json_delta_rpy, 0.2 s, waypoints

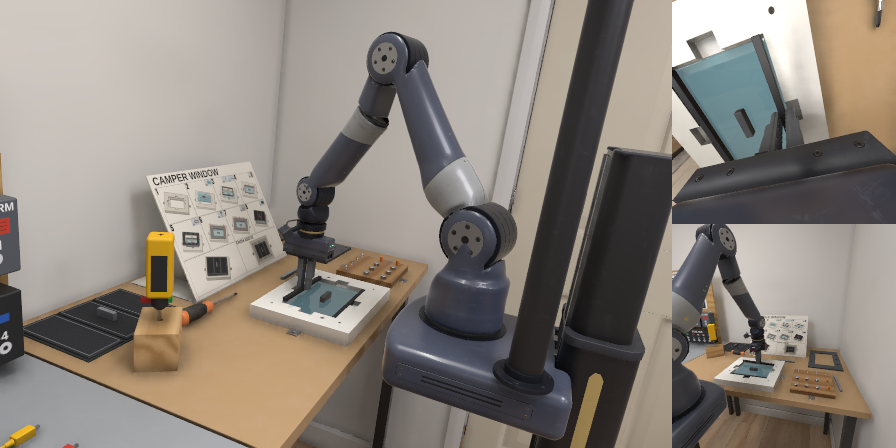R 440 -85 44, 0 3 -100, 100 2 0, 8. Base. Camera -28 899 481, 37 -90 -25, -91 -40 11

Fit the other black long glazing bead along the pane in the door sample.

{"arm": {"position": {"x": 1.2, "y": -0.1, "z": -3.7}, "rotation": {"roll": -0.8, "pitch": 0.1, "yaw": 0.0}, "grip": 0.00}, "base": {"forward": 0.1, "left": 0.0, "turn_left": 0.0}}
